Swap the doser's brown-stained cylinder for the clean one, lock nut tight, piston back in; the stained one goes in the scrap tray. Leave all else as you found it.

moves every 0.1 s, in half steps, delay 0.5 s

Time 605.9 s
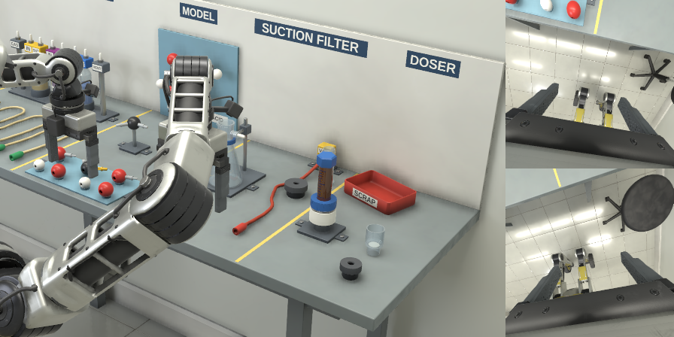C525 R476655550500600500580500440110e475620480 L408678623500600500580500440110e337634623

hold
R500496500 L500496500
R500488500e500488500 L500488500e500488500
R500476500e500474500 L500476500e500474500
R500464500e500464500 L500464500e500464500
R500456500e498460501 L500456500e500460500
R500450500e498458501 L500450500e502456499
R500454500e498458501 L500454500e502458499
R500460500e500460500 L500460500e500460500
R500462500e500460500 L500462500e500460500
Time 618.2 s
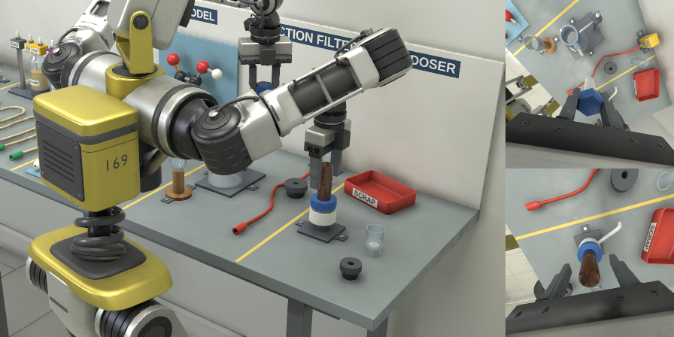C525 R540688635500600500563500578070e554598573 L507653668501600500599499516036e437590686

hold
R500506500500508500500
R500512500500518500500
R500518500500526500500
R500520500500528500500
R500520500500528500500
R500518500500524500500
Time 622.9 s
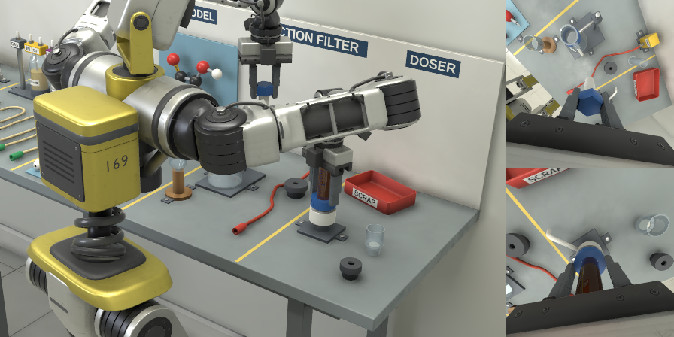C525 R541698635500600500566500425055e560617570 L507653668501600500599499516036e437590686

hold
hold
R498500501500500500510
hold
R500500500
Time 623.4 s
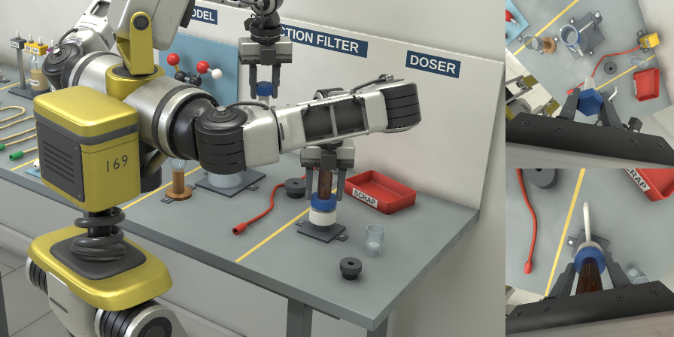C525 R541697635500600500600500504055e560618570 L507653668501600500599499516036e437590686

hold
R502500499500510500500
R502500499500548500500e498490501
R500500500500586500500
R498500501500604500500
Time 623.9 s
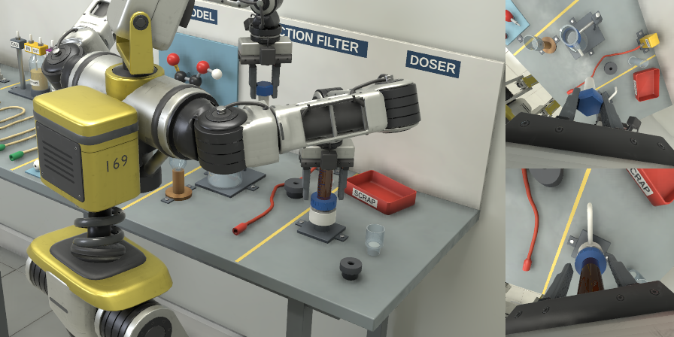C525 R540697635500600500600500507065e560618570 L507653668501600500599499516036e437590686

R500500500500608500500
R500500500500610500500
R500500500500610500500e498492501
R500500500500608500500
R500500500500608500500
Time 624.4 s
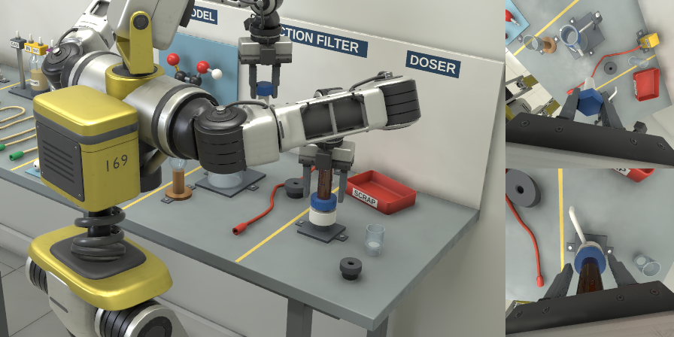C525 R540697635500600500589500454065e560617570 L507653668501600500599499516036e437590686

R500500500500610500500
R500500500500610500500e498492501
R500500500500608500500
R500502500500608500500
R500502500500610500500e497488503
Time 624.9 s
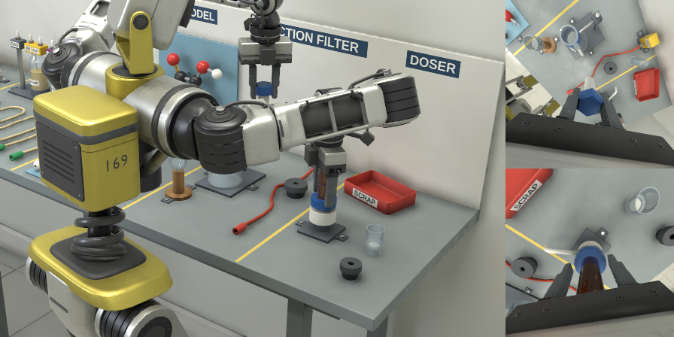C525 R540697635500600500516500401065e559616571 L507653668501600500599499516036e437590686

R500500500500610500500
R500498500500608500500
R500500500500608500500
R500500500500608500500
R500500500500608500500e494484508
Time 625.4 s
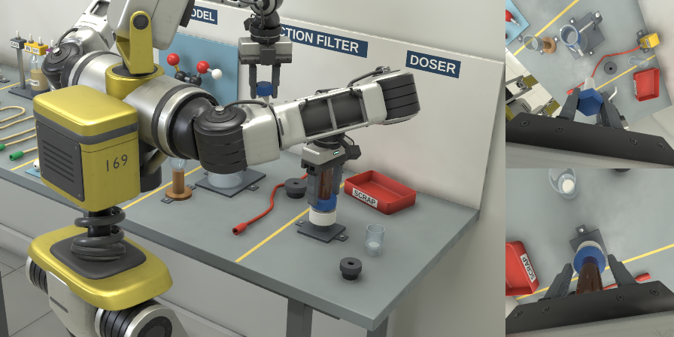C525 R540698635500600500423500436065e559615571 L507653668501600500599499516036e437590686

R500500500500610500500
R500500500500610500500
R500500500500608500500
R500500500500608500500
R500502500500610500500
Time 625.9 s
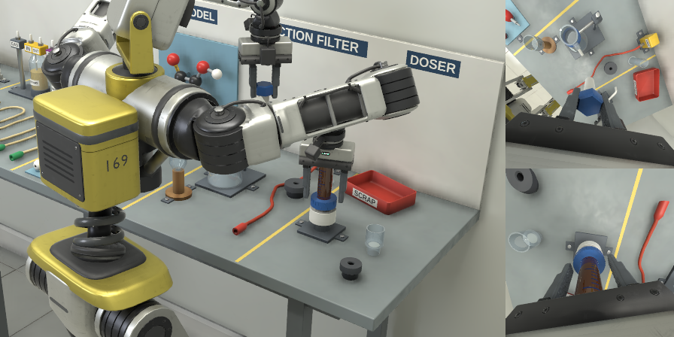C525 R540698635500600500409500542065e558611572 L507653668501600500599499516036e437590686

R500502500498610501500e494486508
R500500500498608501500
R500498500500608500500
R500500500500608500500
R500500500500602500500
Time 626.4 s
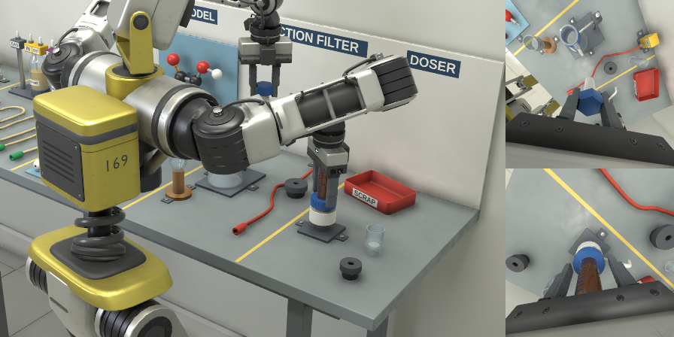C525 R540698635500600500480500598065e557609573 L507653668501600500599499516036e437590686

R500500500500564500500
hold
hold
R500500500500500500500
hold
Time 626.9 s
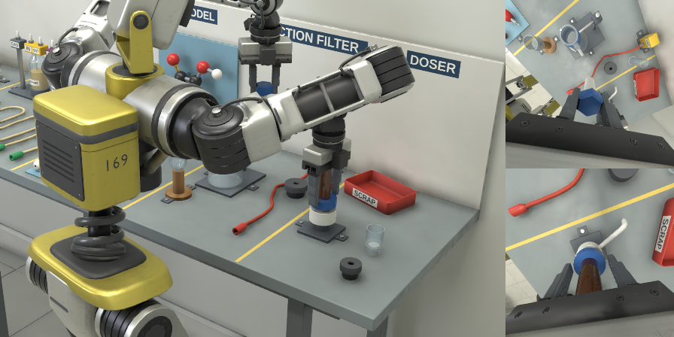C525 R540698635500600500573500568065e556606575 L507653668501600500599499516036e437590686

hold
R500500500500500500478
hold
hold
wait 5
R500500500500492500500
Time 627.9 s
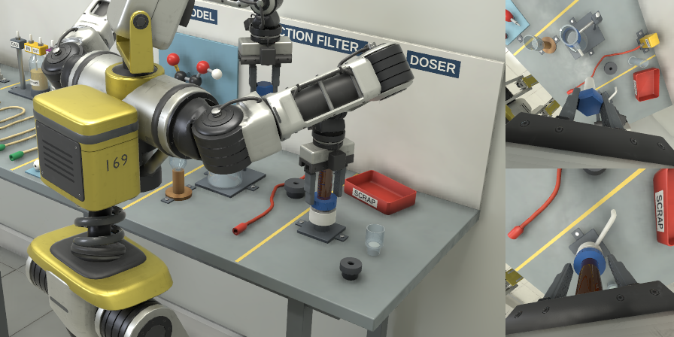C525 R540698635500600500585500553065e555605575 L507653668501600500599499516036e437590686

R500500500500454500500
R500500500500412500500
R500500500500394500500e505512496
R500500500500390500500
R501500502500390500500
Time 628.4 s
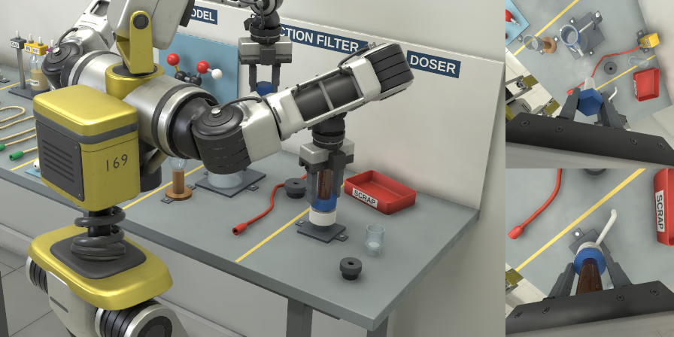C525 R540698635500600500583500555055e555605575 L507653668501600500599499516036e437590686

R501500502500390500500
R501500502500390500500e503508497
R501500502500390500500
R501500502502390499500
R500500503502388499500
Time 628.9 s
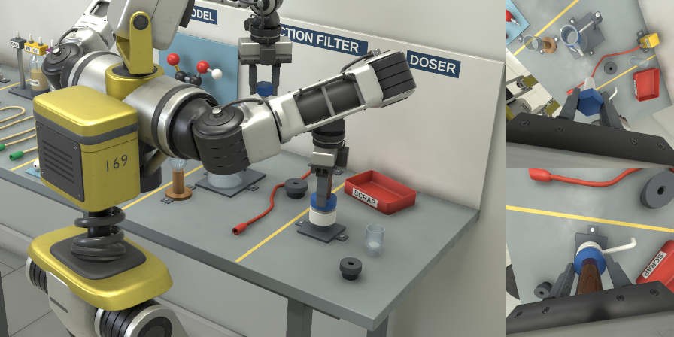C525 R540698634500600500504500600055e557608573 L507653668501600500599499516036e437590686

R500500503500388500500
R500500503500390500500e502506499
R500500503500390500500
R500500503501390502500
R500500503501390502500
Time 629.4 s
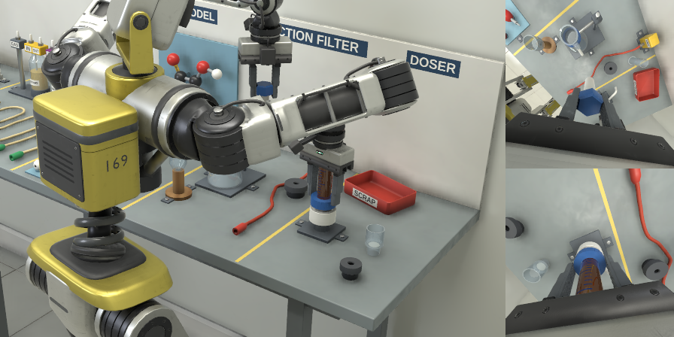C525 R540698634500600500416500554055e558611572 L507653668501600500599499516036e437590686

R498500504501390502500e502504499
R498500504501390502500
R497500503501388502500
R497500503501388502500
R497500503500390500500e500502500
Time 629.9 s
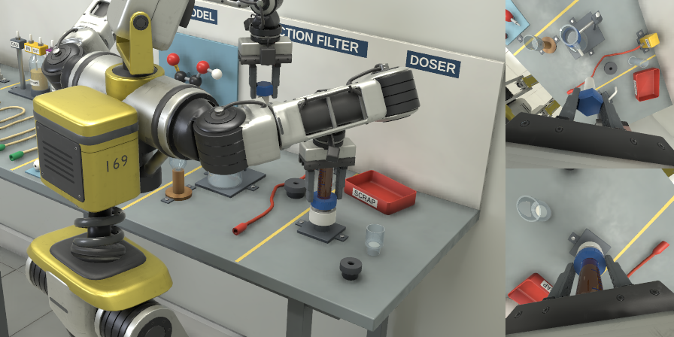C525 R541698634500600499411500455055e559614571 L507653668501600500599499516036e437590686

R498500501500390500500
R498500501498390501500
R498500501498390501500
R497500500498388501500e500500500
R497500500500388500500
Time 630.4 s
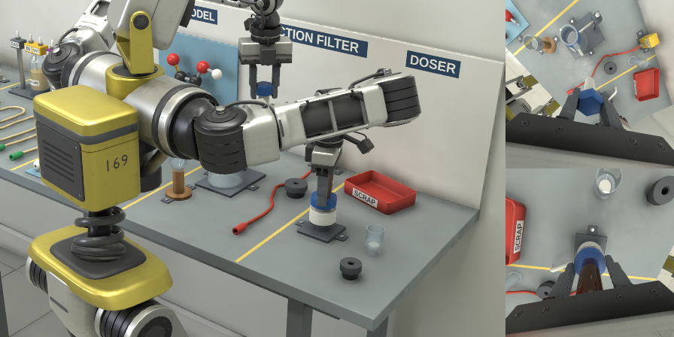C525 R541697634501600500484500401055e560615570 L507653668500600500599500516036e437590686

R497500500500390500500
R497500500500390500500
R499500498500398500500
R500500500500436500500
R500500500500476500500
